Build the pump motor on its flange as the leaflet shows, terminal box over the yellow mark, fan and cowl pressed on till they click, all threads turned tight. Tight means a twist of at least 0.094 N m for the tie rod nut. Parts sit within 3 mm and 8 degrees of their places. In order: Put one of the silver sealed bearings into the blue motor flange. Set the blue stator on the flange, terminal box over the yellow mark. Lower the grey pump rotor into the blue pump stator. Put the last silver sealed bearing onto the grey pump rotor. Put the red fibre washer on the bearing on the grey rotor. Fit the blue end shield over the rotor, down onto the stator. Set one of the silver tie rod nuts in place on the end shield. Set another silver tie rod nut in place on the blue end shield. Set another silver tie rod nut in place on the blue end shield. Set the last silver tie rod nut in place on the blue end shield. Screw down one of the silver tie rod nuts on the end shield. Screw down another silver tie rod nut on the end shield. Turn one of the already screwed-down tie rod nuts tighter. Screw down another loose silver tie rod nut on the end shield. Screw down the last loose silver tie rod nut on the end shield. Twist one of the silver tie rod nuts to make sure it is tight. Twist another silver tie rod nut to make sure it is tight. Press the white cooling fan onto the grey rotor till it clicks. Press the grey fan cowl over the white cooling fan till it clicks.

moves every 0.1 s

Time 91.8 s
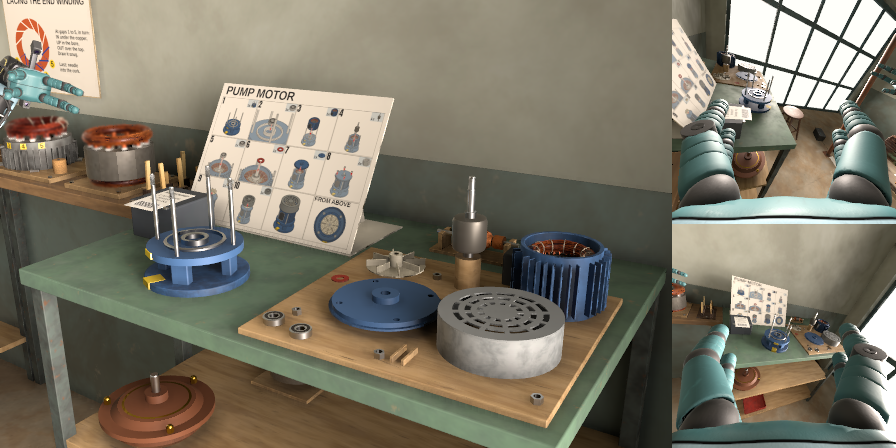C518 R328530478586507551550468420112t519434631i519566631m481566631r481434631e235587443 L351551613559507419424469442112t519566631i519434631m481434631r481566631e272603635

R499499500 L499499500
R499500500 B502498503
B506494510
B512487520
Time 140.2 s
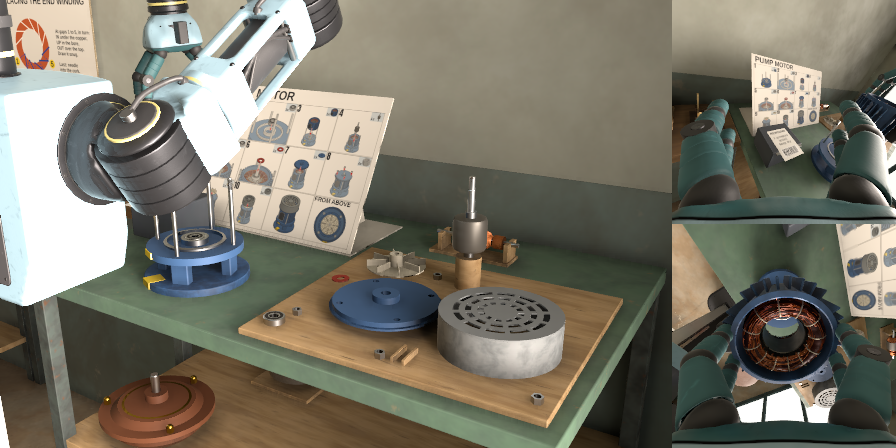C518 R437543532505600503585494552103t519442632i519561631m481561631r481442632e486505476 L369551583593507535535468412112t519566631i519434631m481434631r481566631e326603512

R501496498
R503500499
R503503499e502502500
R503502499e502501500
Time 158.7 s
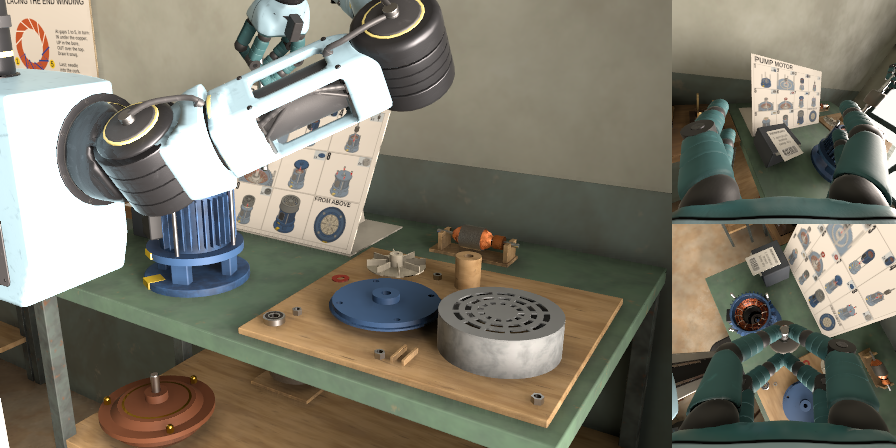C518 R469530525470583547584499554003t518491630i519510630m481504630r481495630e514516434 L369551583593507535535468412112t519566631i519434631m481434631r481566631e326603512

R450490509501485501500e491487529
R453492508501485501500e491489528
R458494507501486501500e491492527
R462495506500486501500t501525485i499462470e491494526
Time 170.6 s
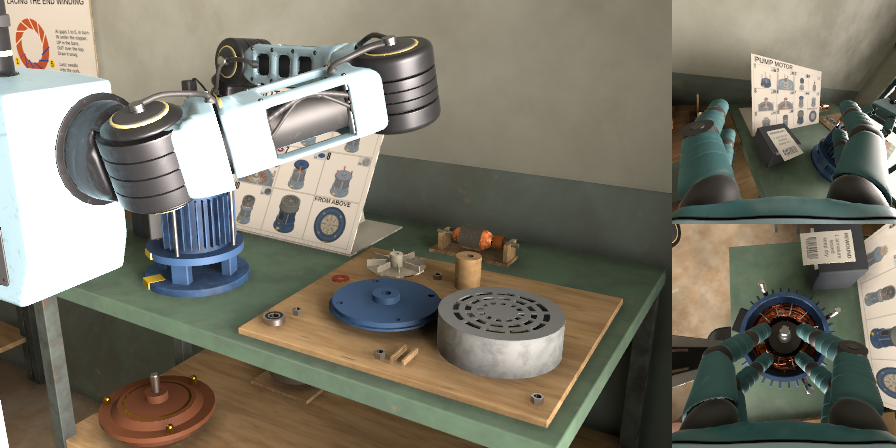C518 R442572530456583534561500579026t519479631i519521631m481521631r481480631e514526452 L369551583593507535535468412112t519566631i519434631m481434631r481566631e326603512

R500489498e499489500 L500489499e500491501
R500481499e499481501 L500481499e500482500
R500474499e499474501 L500474498e500474500
R500469499e499472501 L500468498e498472503
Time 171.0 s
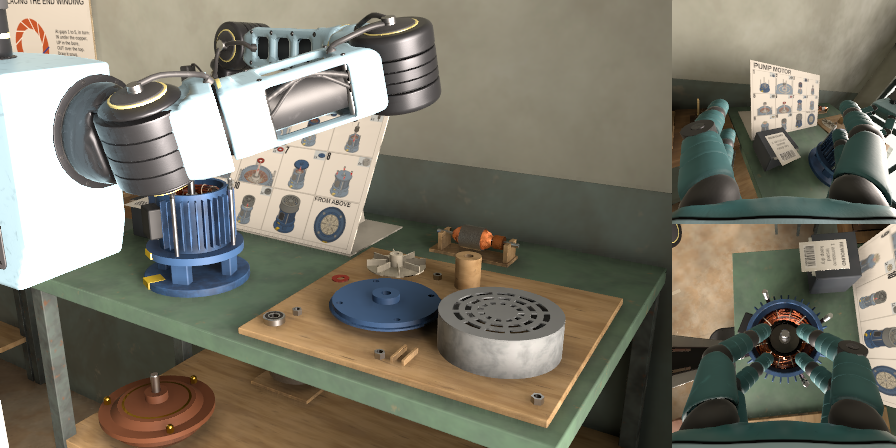C518 R442565530456583534561500579026t519479631i519521631m481521631r481480631e514521452 L369544583593507535535468412112t519566631i519434631m481434631r481566631e326598513

R500468499e499472500 L500468498e498472504
R500470499e499473501 L500470499e499473503
R500473499e500475501 L500473499e500474501
R500474498e500475501 L500474499e500474500
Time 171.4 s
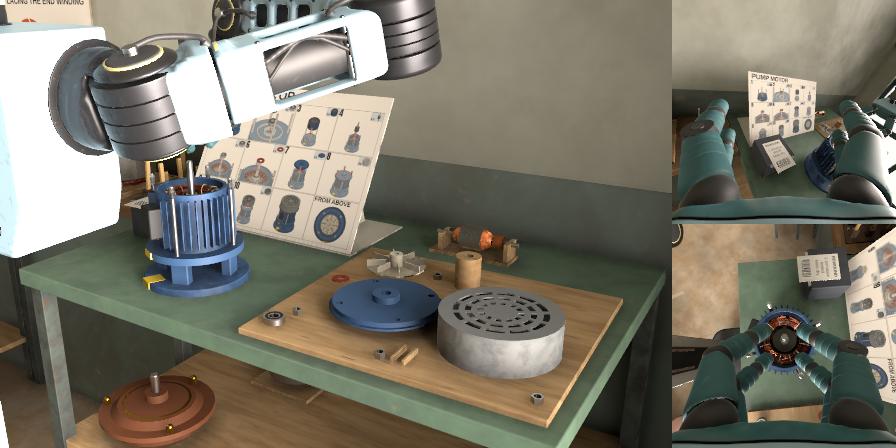C518 R442555530456583534561500579026t519479631i519521631m481521631r481480631e514512452 L369534583593507535535468412112t519566631i519434631m481434631r481566631e326588514

R500474498e500475501 L500474498e500474500
R500475498e500475501 L500474498e501475500
R500475499e500475501 L500474498e501475500
R500475499e500475501 L500474499e500475500
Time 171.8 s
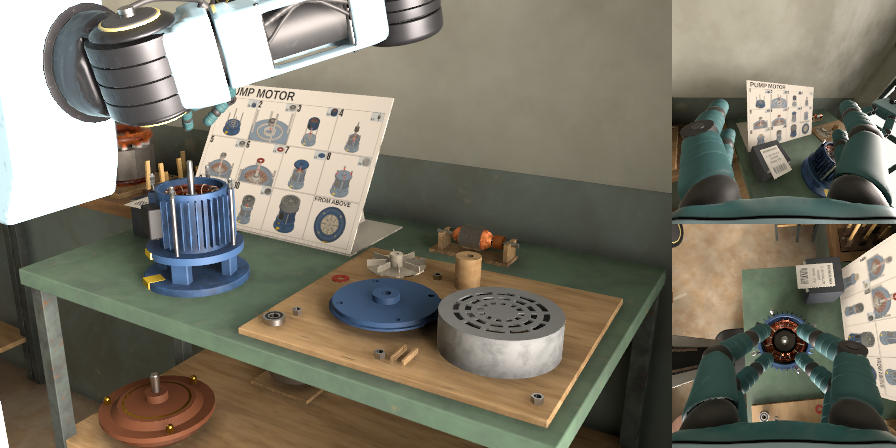C518 R442546530456583534561500579026t519479631i519521631m481521631r481480631e514503452 L369525583593507535535468412112t519566631i519434631m481434631r481566631e326579514

R500475499e500475501 L500475499e500475500
R500475498e500475501 L500475499e500475500
R500478498e500476501 L500478498e502476497
R500484498e500480501 L500484498e502480496
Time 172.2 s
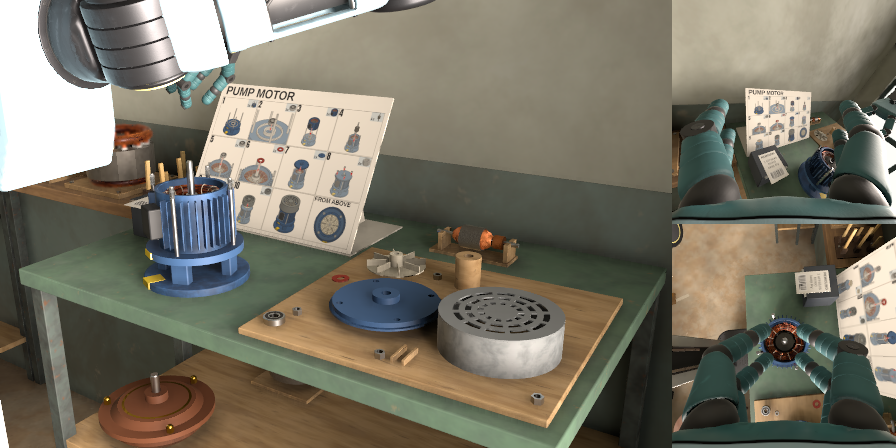C518 R442538530456583534561500579026t519479631i519521631m481521631r481480631e514494451 L369517583593507535535468412112t519566631i519434631m481434631r481566631e326571513

hold
hold
hold
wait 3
Rt500499500i500501500m500501500r500499500
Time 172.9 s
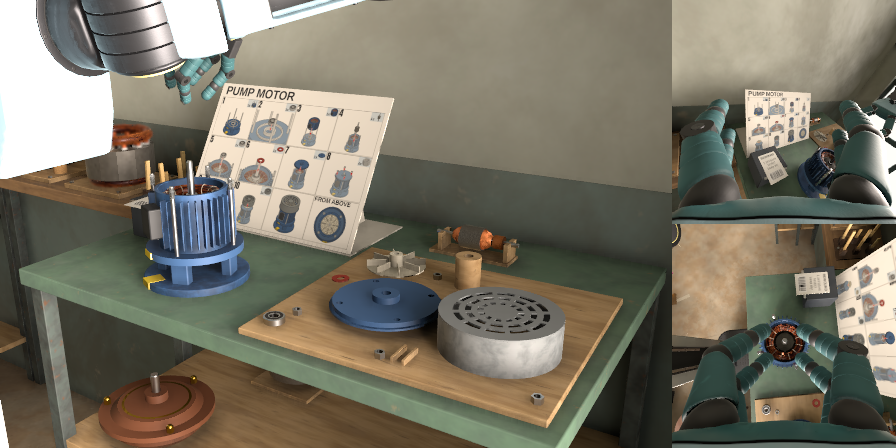C518 R442537530456583534561500579026t519479631i519521631m481521631r481480631e514491452 L369516583593507535535468412112t519566631i519434631m481434631r481566631e326568512

R500499499t500491503i500509503m500509503r500491503
Rt500476504i500524504m500524504r500475504
Rt500464501i500537501m500537501r500463501
Rt499466497i500536497m500536497r500464497
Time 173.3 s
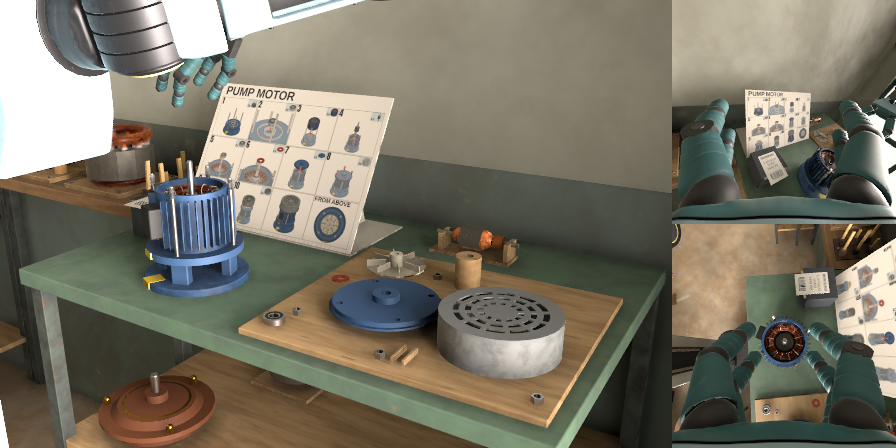C518 R442537530456583534561500579070t519456635i519542635m481542635r481458635e514491452 L369516583593507535535468412112t519566631i519434631m481434631r481566631e326568512

hold
Ri500512497
Rt500497499i500505499
hold
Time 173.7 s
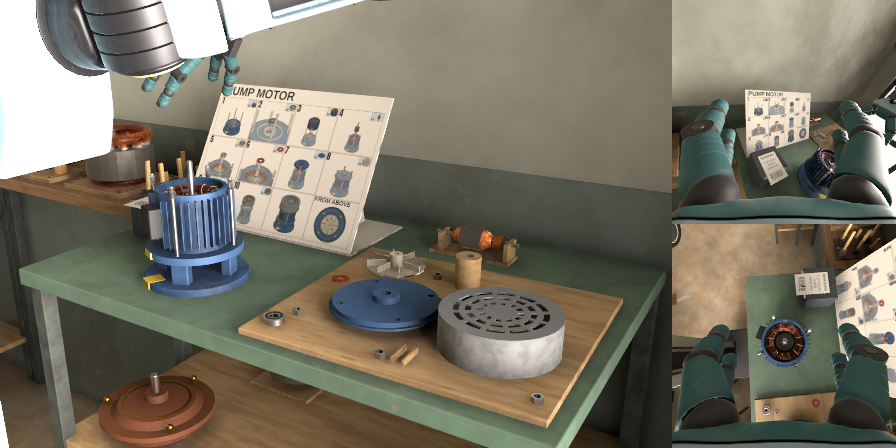C518 R442537530456583534561500579112t518435631i519566631m481565631r481435631e514491452 L369516583593507535535468412112t519566631i519434631m481434631r481566631e326568512

R501500498500502499500t500508500i500491500m500492500r500508500
R504501498500509497500t500512500i500488500m500488500r500512500
R508502497500517495500t500511500i500489500m500488500r500511500
R514505497500522495500t500511500i500489500m500489500r500510500
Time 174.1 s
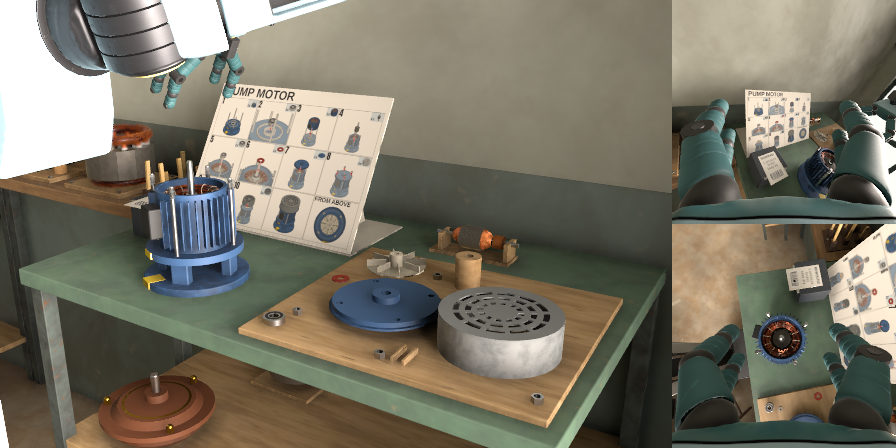C518 R444537530463585539570498571091t518447631i519554631m481553631r481446632e514489451 L369516583593507535535468412112t519566631i519434631m481434631r481566631e326568512

R520508497501523495500t500511499i500489500m500489499r500511500
R526512497501523495500t500511494i500489496m500489494r500511496
R530516497501523496500t500512486i500489489m500488487r500510490
R533520497501524497500t500515483i500484483m500484483r500515483
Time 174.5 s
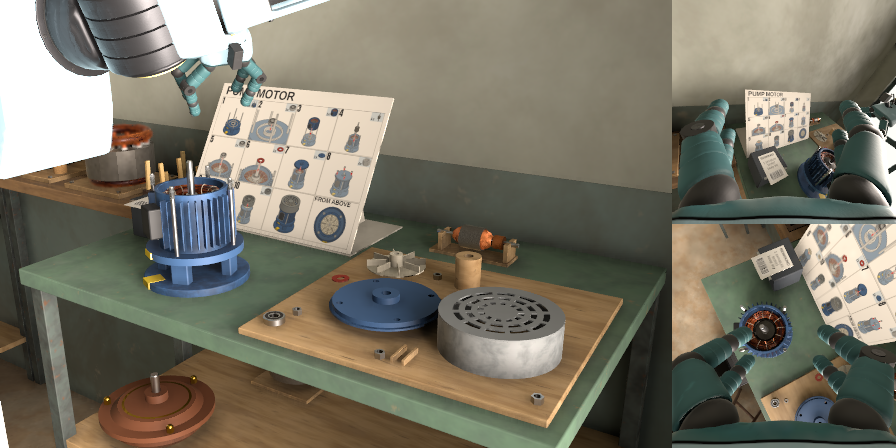C518 R451541530478586547585494552065t518461625i519542628m481541626r481458628e515488447 L369516583593507535535468412112t519566631i519434631m481434631r481566631e326568512

R535524497500524498500t500513486i500486484m500486485r500514484
R534528496499524499500t500510491i500489488m500490490r500512488
R533531495498524499500t500509495i500492492m500491493r500509492e503507495
R531534492497524500500t500505497i500492495m500492496r500508495 L500499499
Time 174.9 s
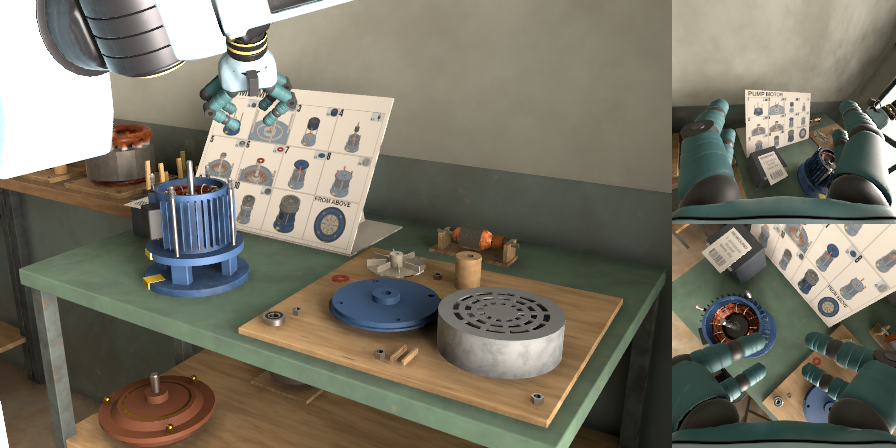C518 R465552529495586550597493522032t519477610i519525611m481525610r481475611e516491443 L369516583593507535535469412112t519566631i519434631m481434631r481566631e326568512

R528537489495524501500t500503499i500496498m500498498r500507497
R524539485494523503500t500502500i500496499m500496499r500502499
R520540482492523504500t500501500i500498499m500498499r500502499
R516540478492522504500t500501500i500499500m500499500r500501500
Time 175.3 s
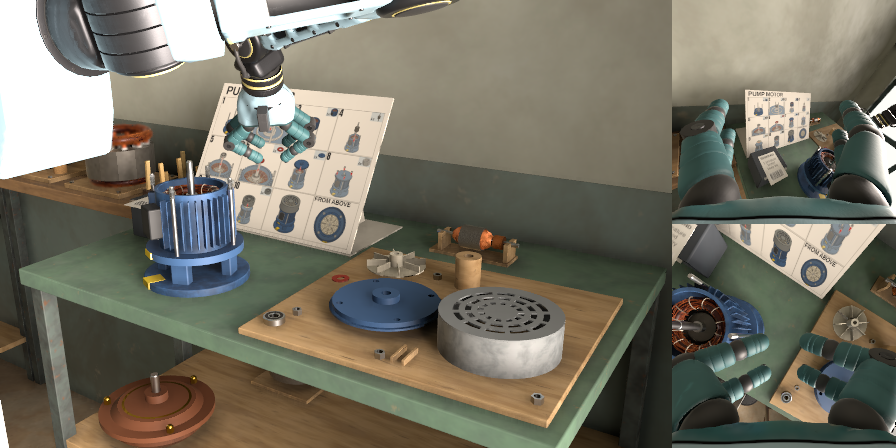C518 R474566524505590543600498494025t519479609i519521609m481521609r481479609e517495442 L369516583593507535535468412112t519566631i519434631m481434631r481566631e326568513

R512540474490521504500t500502499i500497499m500498499r500503499
R508539470490521505500t500501500i500499500m500499500r500501500e502511499
R505538466489521506500i500499500e502511497
R502537463489520506500
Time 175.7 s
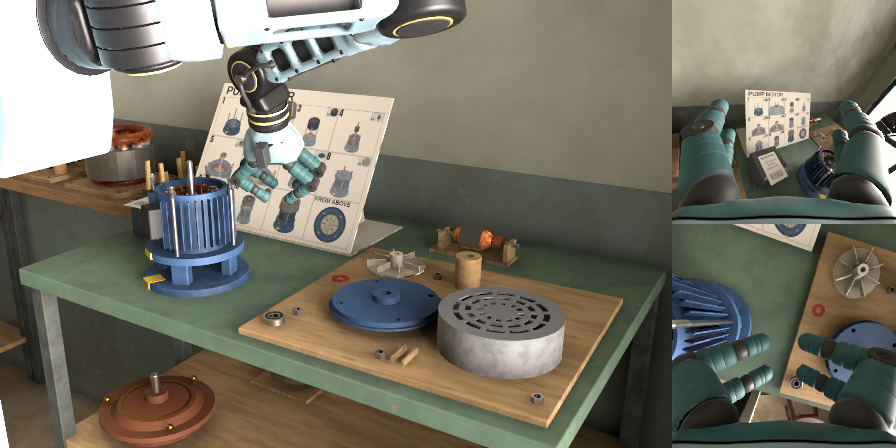C518 R477580513508595530595502469023t519481609i519520609m481520609r481480609e518500442 L369516583593507535535469412112t519566631i519434631m481434631r481566631e326568512

R500536461488520506500
R498534459488520506500
R497532458488520506500
R496530458488520506500
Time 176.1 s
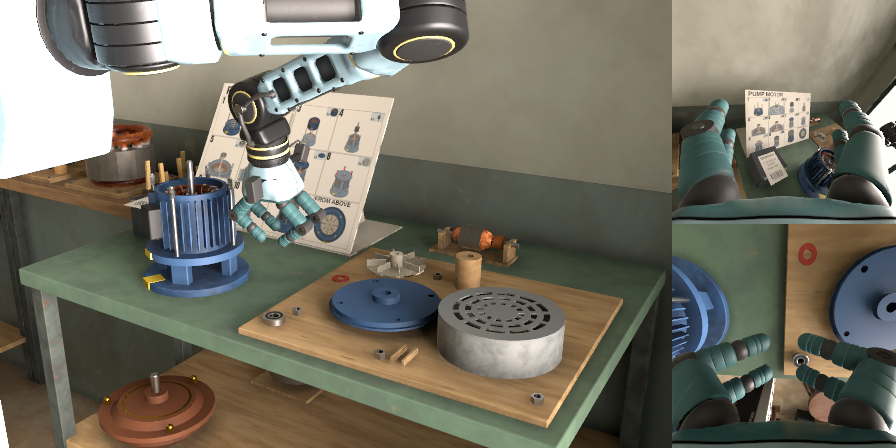C518 R476592499506599515585503447023t519480609i519520609m481520609r481480609e519506439 L369516583593507535535468412112t519566631i519434631m481434631r481566631e326568512

R496528460488520506500
R496526462489520507500
R496525467491518506500
R497525475494512504500
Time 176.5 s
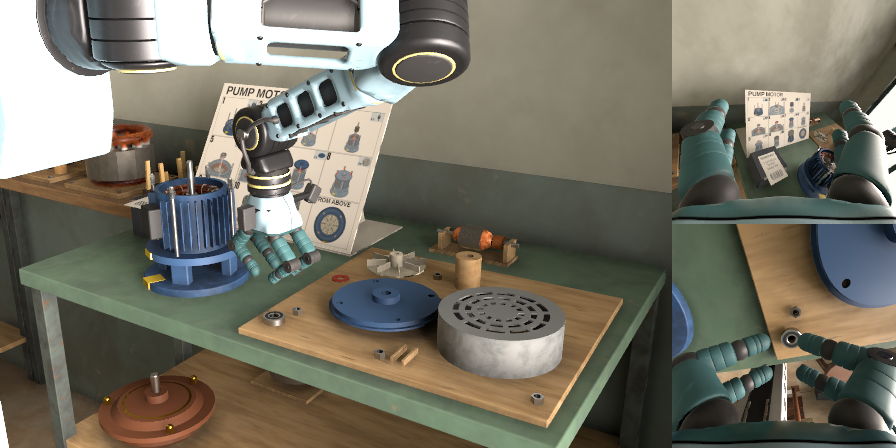C518 R475601487501600502570501429023t519480609i519520609m481520609r481480609e519510435 L369516583593507535535469412112t519566631i519434631m481434631r481566631e326568512

R498523484e499514496
R499515492e499512497
hold
hold
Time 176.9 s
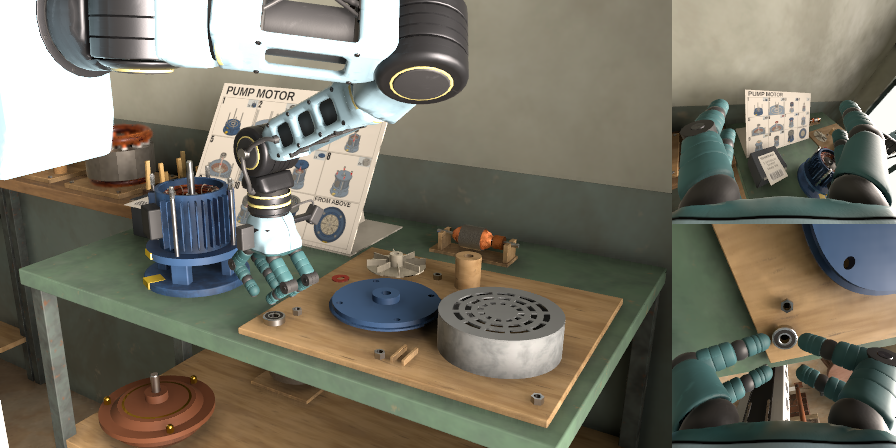C518 R475606484500600500568500427023t519480609i519520609m481520609r481480609e519514433 L369516583593507535535468412112t519566631i519434631m481434631r481566631e326568513

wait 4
R500500500
hold
hold
R499499500
hold
hold
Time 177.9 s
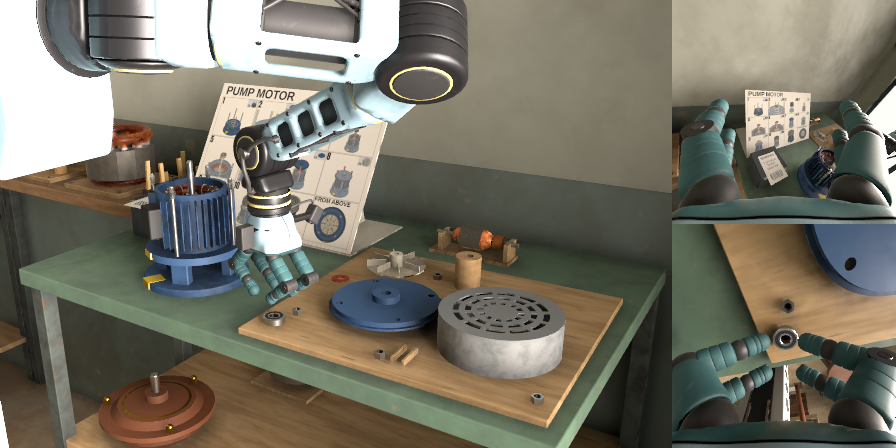C518 R475606484500600500568500427023t519480609i519520609m481520609r481480609e519514434 L369516583593507535535469412112t519566631i519434631m481434631r481566631e326568513

R500507499
R500514498
R500521498
R499522498
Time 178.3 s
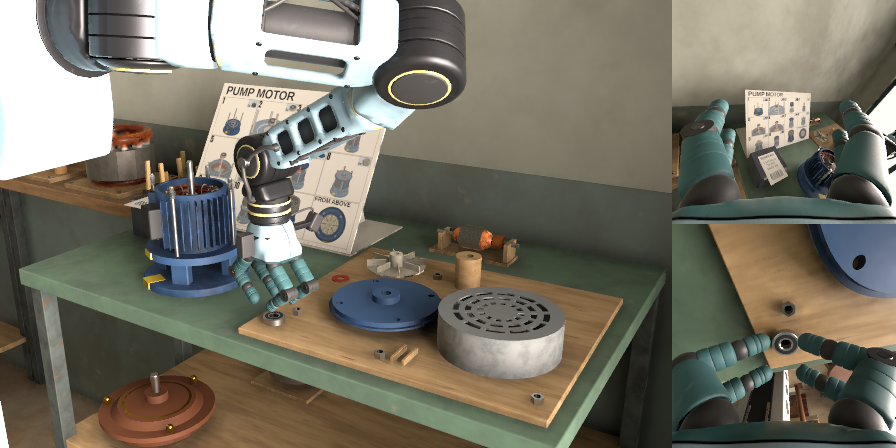C518 R475610484500600500568500427023t519480609i519520609m481520609r481480609e519516435 L369516583593507535535469412112t519566631i519434631m481434631r481566631e326568513

R499521498
R499517498
R500510499
hold
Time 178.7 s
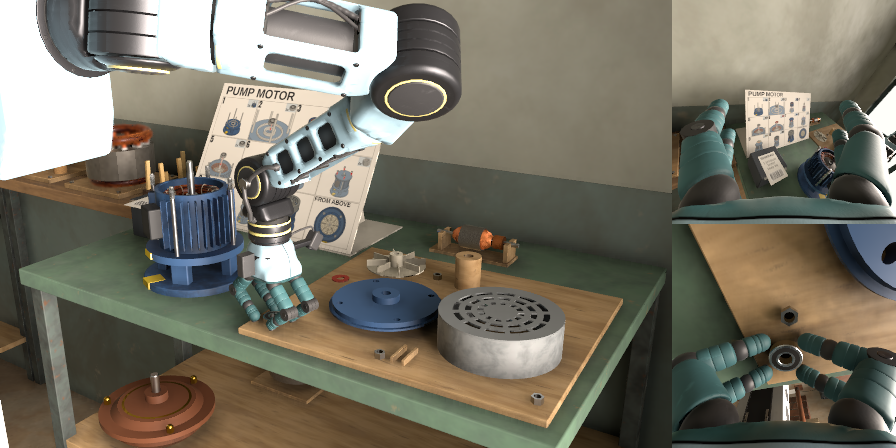C518 R474616484500600500568500427023t519481609i519520609m481520609r481481609e518519437 L369516583593507535535469412112t519566631i519434631m481434631r481566631e326568513

R500503499
Ri500500501m500500501
hold
Rt500504501i500496501m500496501r500504501
hold
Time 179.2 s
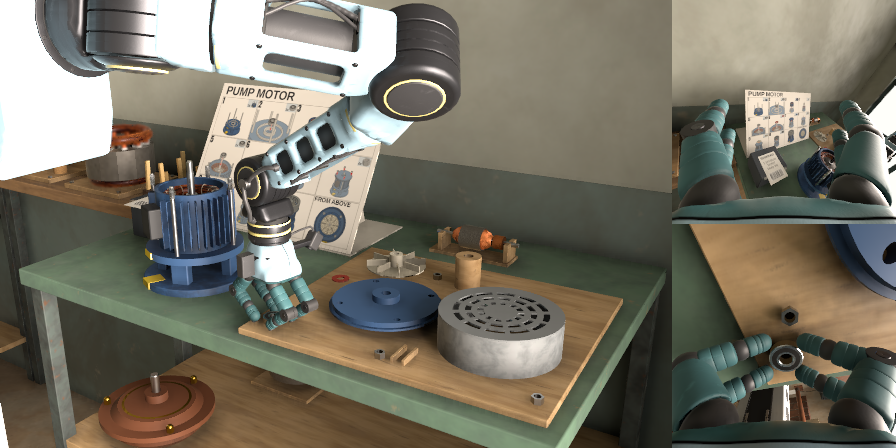C518 R474616484500600500568500427021t519482609i519519608m481519608r481481608e518519437 L369516583593507535535468412112t519566631i519434631m481434631r481566631e326568513

Rt500504501i500496501m500496501r500504501
Rt500504501i500496501m500496501r500504501
Rt500504501i500496501m500496501r500504501
Rt500505501i500496501m500496501r500504501
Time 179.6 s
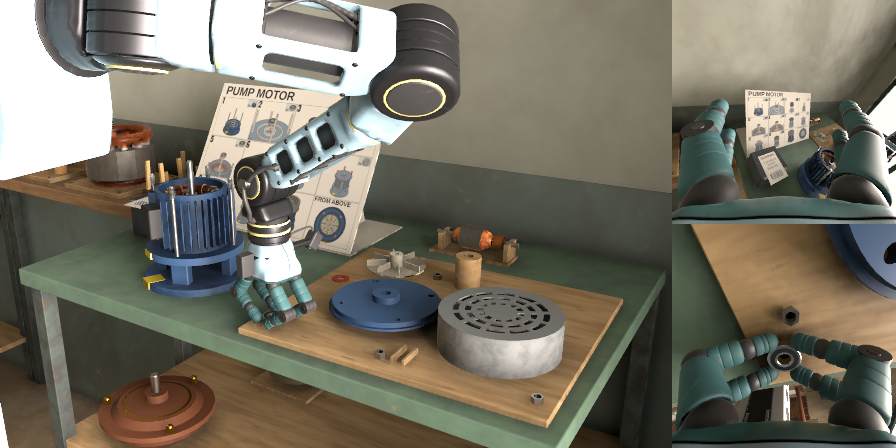C518 R474616484500600500568500427009t518488609i519513609m481514609r481487609e518519437 L369516583593507535535468412112t519566631i519434631m481434631r481566631e326568513

Rt501500500i500499500m500499500r500501500
Rt500501499i500498498m500498498r500502498
Rt500501498i500497497m500497497r500503497
Ri500497498m500497498r500503498
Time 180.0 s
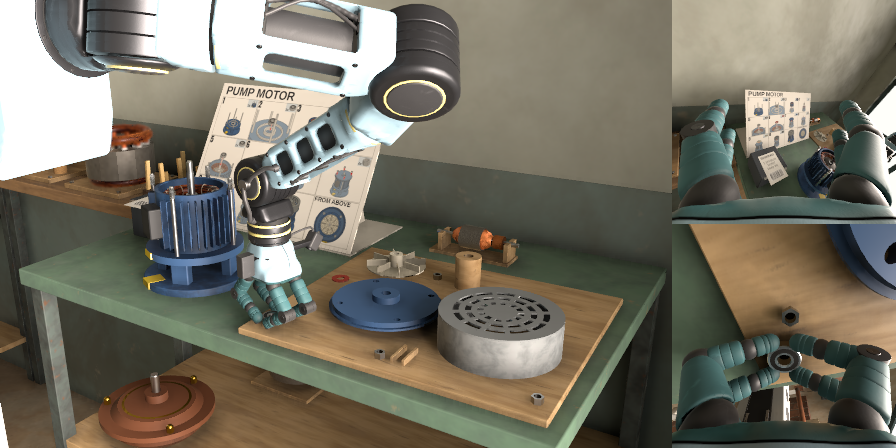C518 R474617484500600500568500427007t519489608i519512608m481513608r481488608e518519437 L369516583593507535535468412112t519566631i519434631m481434631r481566631e326568513

hold
hold
R498491502500501500500
R496480507500502500500
R489467518500503500500
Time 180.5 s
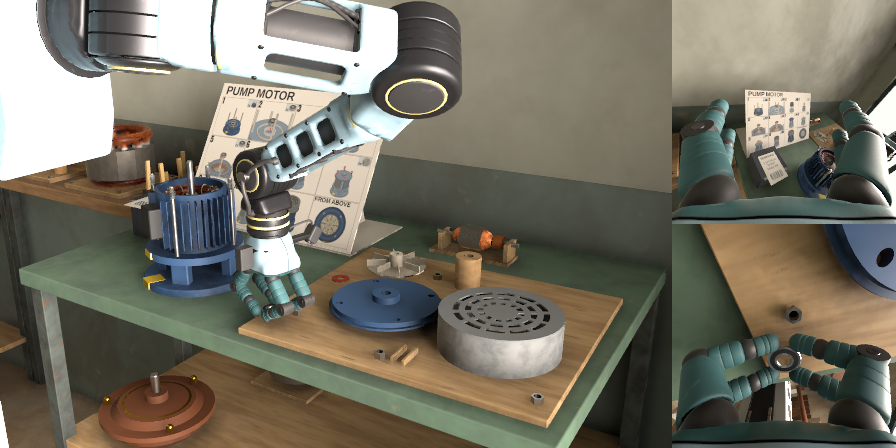C518 R474613485500600500567500426007t519488608i519512608m481513608r481488608e518519437 L370516583593507535535469412112t519566631i519434631m481434631r481566631e326568513

R483459527500504500500e499485523
R479452532500505500500
R478447531500505500500
R478444528500504500500
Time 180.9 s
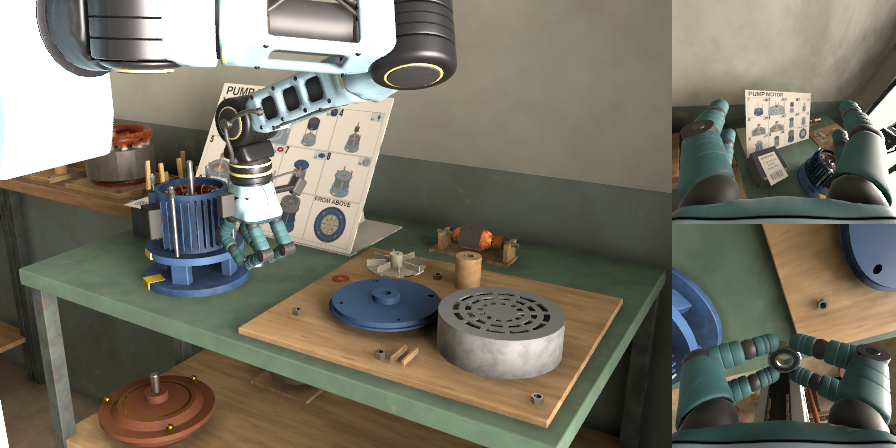C518 R467596496500600500563500422007t519488608i519512608m481513608r481488608e517513445 L369516583593507535535468412112t519566631i519434631m481434631r481566631e326568513

R478442524500504500500
R477443524500505500500
R474446526500505500500e488475533
R470454533499505500500e483479541
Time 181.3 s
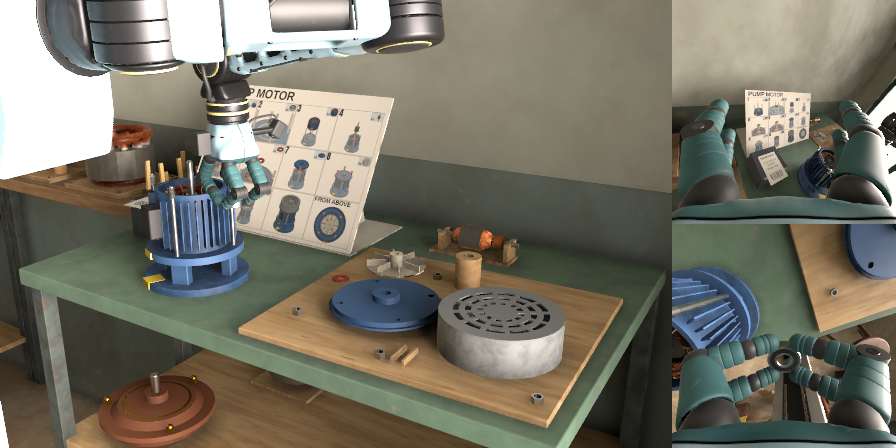C518 R460579504500600501559500419007t519488608i519512608m481513608r481488608e515506454 L369516583593507535535469412112t519566631i519434631m481434631r481566631e326568513

R466461539500505500500e477483546
R463471545500505501500e471490549
R463477548500504501500
R466484546500504501500
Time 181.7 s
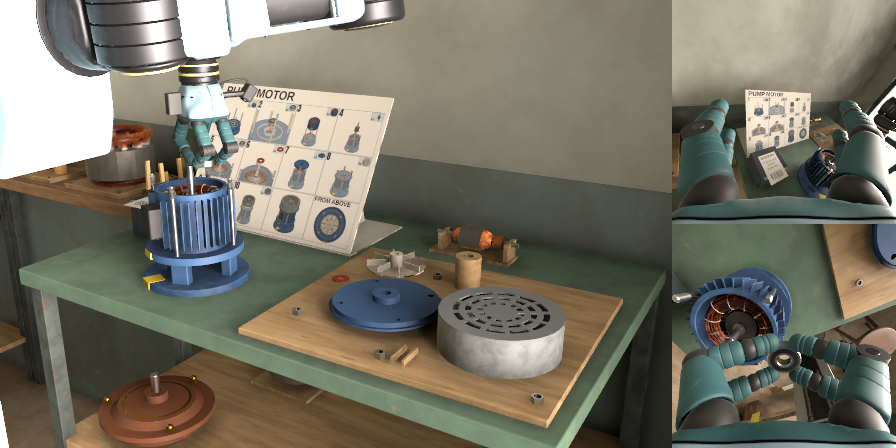C518 R446567521500600499554499416007t519488608i519512608m481513608r481488608e506501471 L369516583593507535536468412112t519566631i519434631m481434631r481566631e326568513

R470490542501503500500
R478498531
R486504521502501500500
R493505511
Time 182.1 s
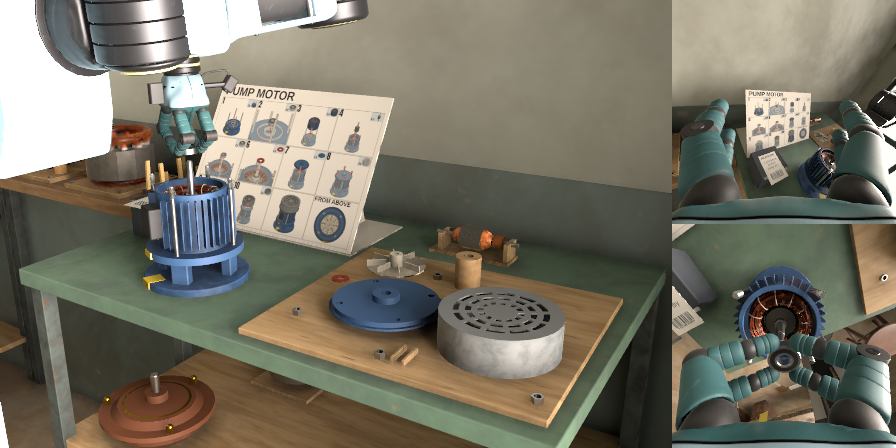C518 R438566532501600499552499414007t519488608i519512608m481513608r481488608e496501482 L369516583593507535535468412112t519566631i519434631m481434631r481566631e326568512

R498504504
hold
hold
hold
hold
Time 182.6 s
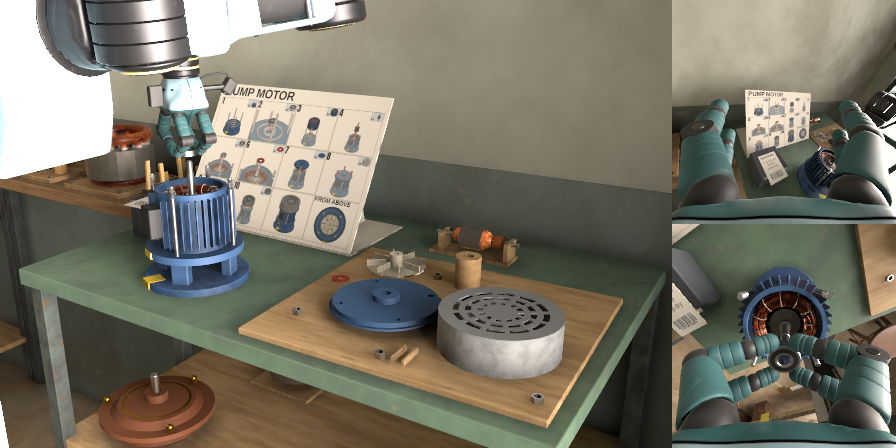C518 R438567533500600500552500414007t519488608i519512608m481513608r481488608e495501483 L369516583593507535535468412112t519566631i519434631m481434631r481566631e326568512

hold
R501499498
hold
R501499498
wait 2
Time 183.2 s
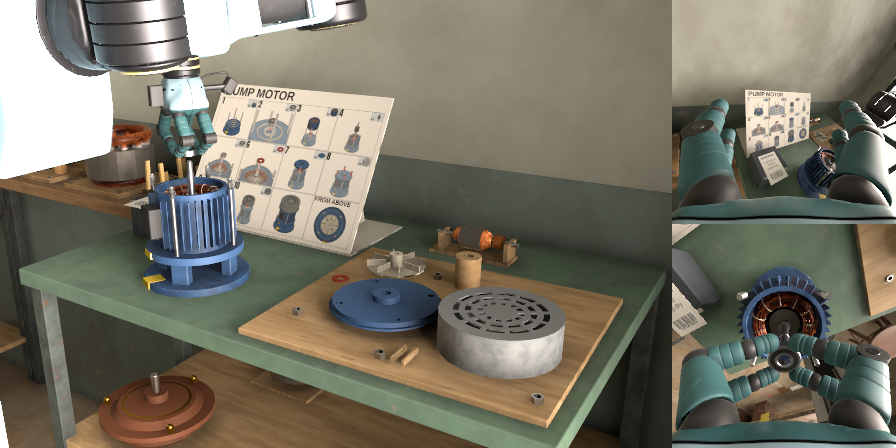C518 R438566533500600500552500414007t519488608i519512608m481513608r481488608e495501482 L369516583593507535535468412112t519566631i519434631m481434631r481566631e326568512

R501510498
R502522498
R502532498
R502535498
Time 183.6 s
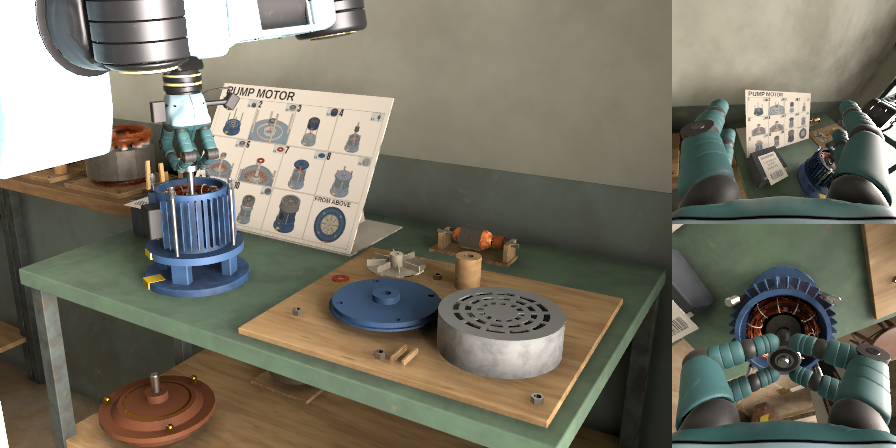C518 R438574533500600500552500414007t519488608i519512608m481513608r481488608e495504483 L369516583593507535535468412112t519566631i519434631m481434631r481566631e326568512

R501531498
R500524498
R500514498
hold
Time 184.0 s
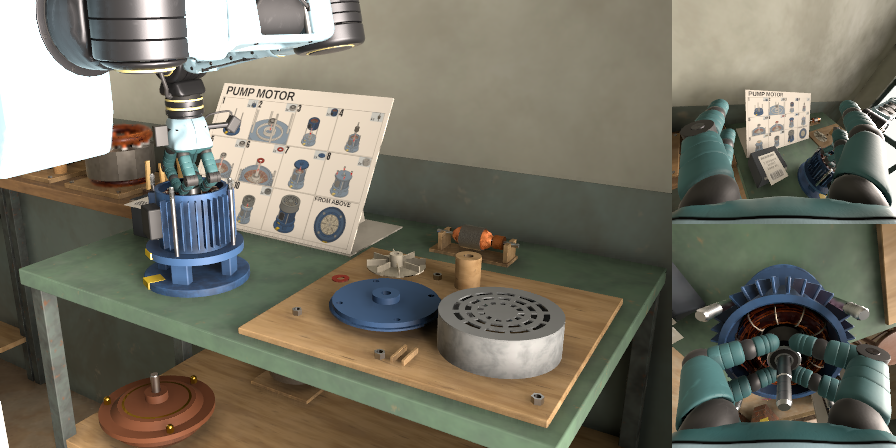C518 R438582533500600500552500414007t519488608i519512608m481513608r481488608e494509483 L369516583593507535535468412112t519566631i519434631m481434631r481566631e326568513

hold
hold
Rt500501500i500499500m500498499r500502499
Rt500501500m500499500r500501500
Rt500499500i500501500m500501500r500499500
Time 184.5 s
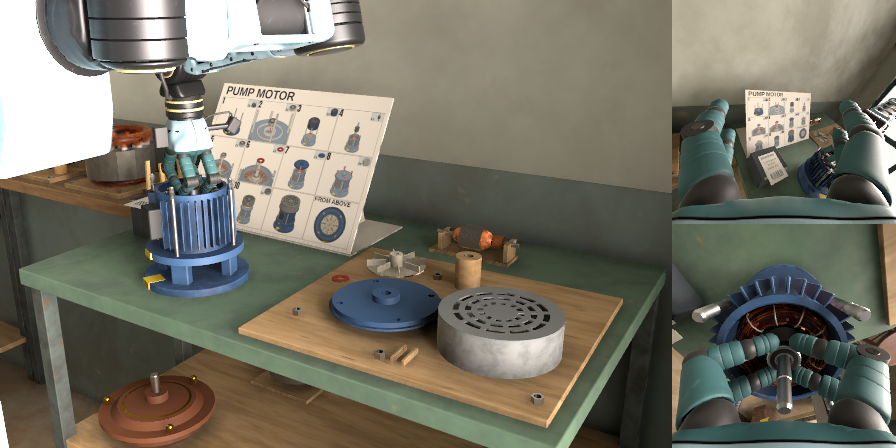C518 R438582532500600500552500414008t519488608i519512608m481513608r481488608e494509483 L369516583593507535535468412112t519566631i519434631m481434631r481566631e326568512

Rt500497500i500503500m500503500r500497500
Rt500495500i500505500m500505500r500495500
Rt500485502i500514502m500514502r500486502
Rt500484502i500512502m500511502r500485502
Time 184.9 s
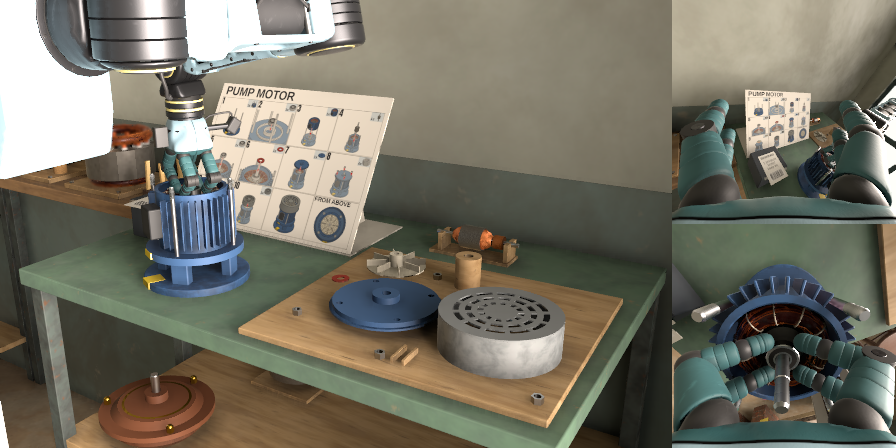C518 R439582532500600500552500414021t519481609i519518609m481519609r481481609e494509483 L369516583593507535535468412112t519566631i519434631m481434631r481566631e326568512

Rt500491502i500508502m500508502r500491502
Ri500506502m500506502
Ri500505502m500506503
Rt500497501i500506502m500507503r500497502
Rt500497502m500507503
Ri500506503m500508503
Ri500506503r500496502
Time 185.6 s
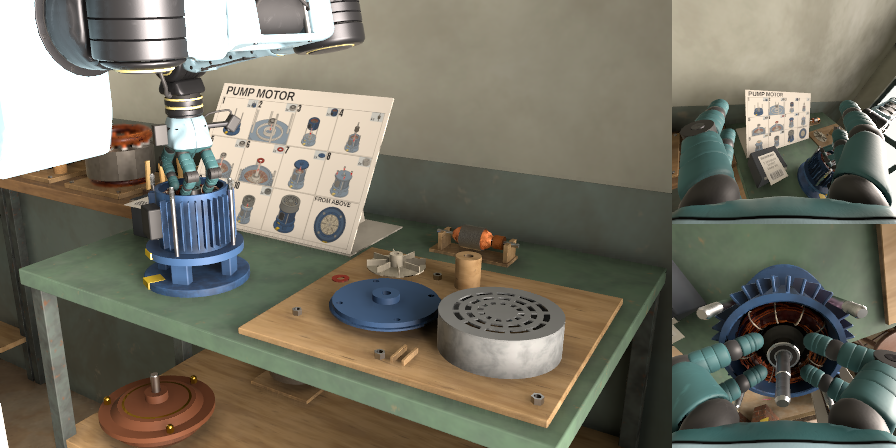C518 R438581533500600500552500414035t519474610i519525610m481525609r481475610e494509483 L369516583593507535535468412112t519566631i519434631m481434631r481566631e326568513

Rt500496502m500508503r500496502
Ri500506503m500508504r500496502
hold
Ri500506503m500508504
R501501498i500506503m500508504
R501492498r500496503
R501481498i500506503m500508504
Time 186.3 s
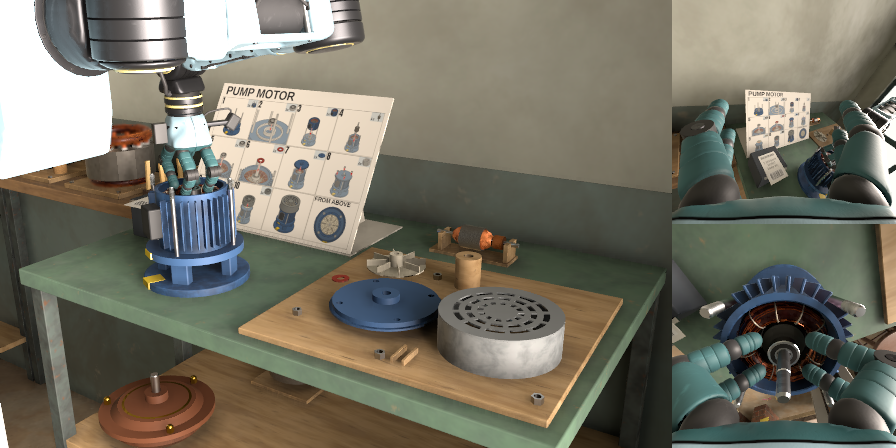C518 R438581533500600500552500414039t519473612i519528612m481527612r481473612e494508483 L369516583593507535535468412112t519566631i519434631m481434631r481566631e326568513

R502468498502502500500t500499500i500503501r500499500
R504462497504504500500t500501499i500499498m500499498r500501498
R511465496509508499500i500498498m500497497r500502498
R519473494514510499500i500498498m500497497
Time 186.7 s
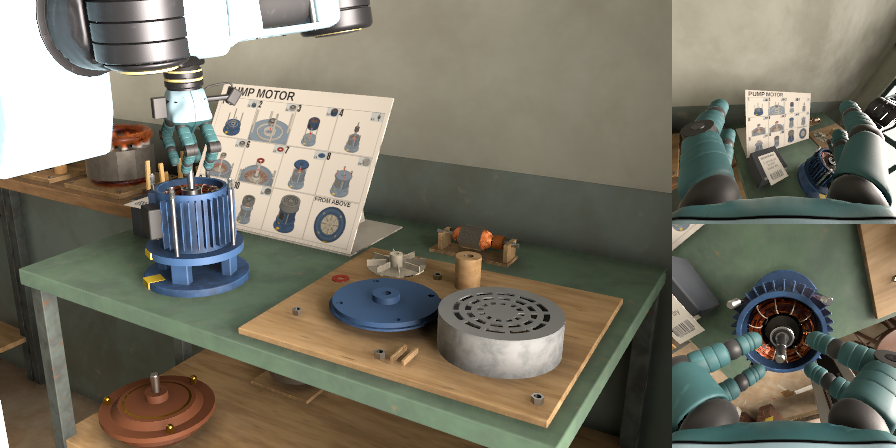C518 R440569532501600505548504412038t519473611i519527612m481528612r481473611e497503480 L369516583593507535535468412112t519566631i519434631m481434631r481566631e326568513

R528482492517512499500
R535488491518512499500
R541496490517513500500e530496458
R545505489516514501500e528503455
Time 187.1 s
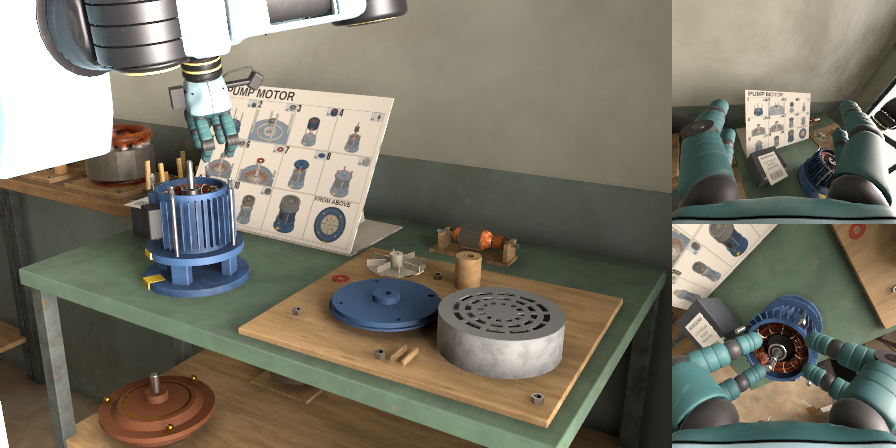C518 R451564530504597526535523409037t519473611i519526611m481526611r481473611e507499468 L369516583593507535535469412112t519566631i519434631m481434631r481566631e326568513

R547519489512515503500e525510455
R547532490508515504500
R545542491502514504500
R543547492497513505500
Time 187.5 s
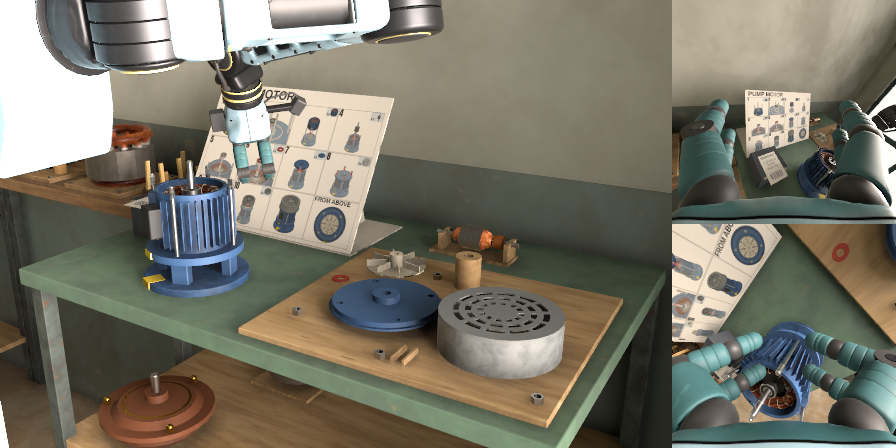C518 R467573528505593536517534408037t519473611i519526611m481526611r481473611e515504454 L369516583593507535535469412112t519566631i519434631m481434631r481566631e326568512

R541549493491512505500
R539549494488512505500
R537545494485513505500
R535541494483513505500
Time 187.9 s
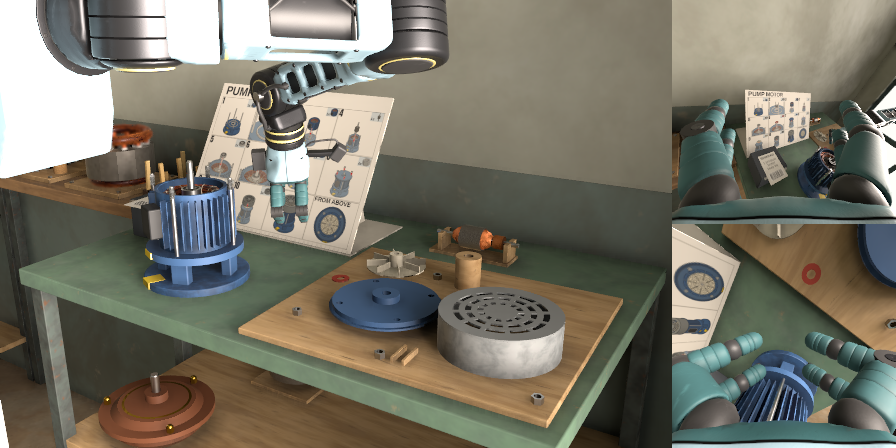C518 R481591525503597522501522403037t519473611i519526611m481526611r481473611e516511451 L369516583593507535535469412112t519566631i519434631m481434631r481566631e326568512

R533534495483513504500
R530529495483512504500
R523524496488509502500
R516520497493506501500
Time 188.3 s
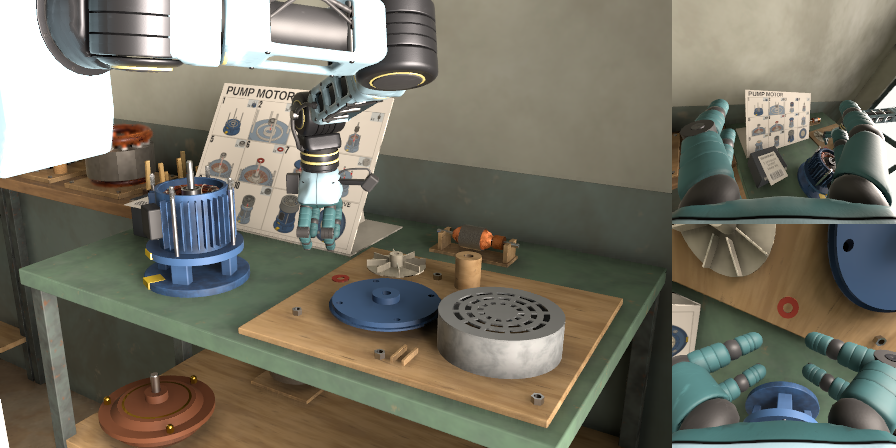C518 R492602524500600502486502401037t519473611i519526611m481526611r481473611e514516456 L369516583593507535535468412112t519566631i519434631m481434631r481566631e326568512

R508513498
R504506498
hold
hold
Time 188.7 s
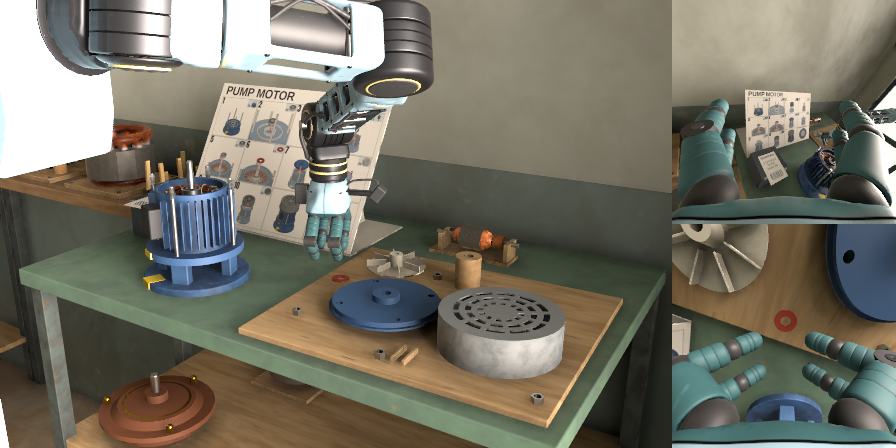C518 R494605523500600500484500401037t519473611i519526611m481526611r481473611e513518456 L369516583593507535535469412112t519566631i519434631m481434631r481566631e326568512

hold
hold
hold
R499499500e499497504
hold
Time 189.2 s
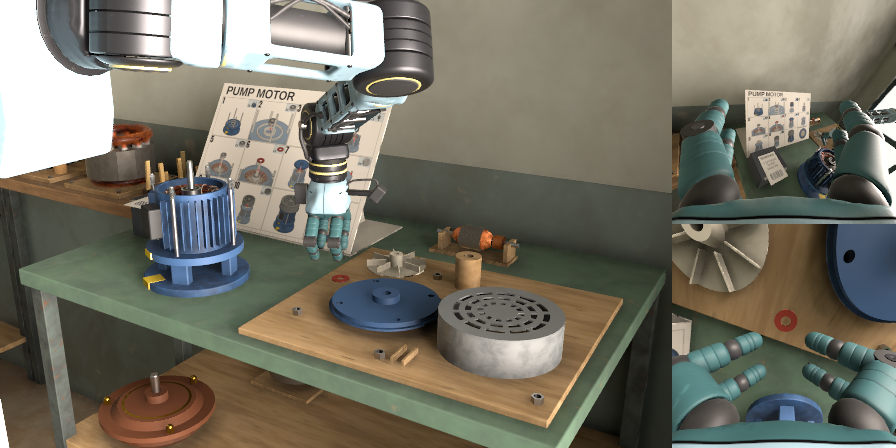C518 R494605523500600500484500401037t519473611i519526611m481526611r481473611e513517457 L369516583593507535535468412112t519566631i519434631m481434631r481566631e326568512

hold
hold
R499507499
R499514498
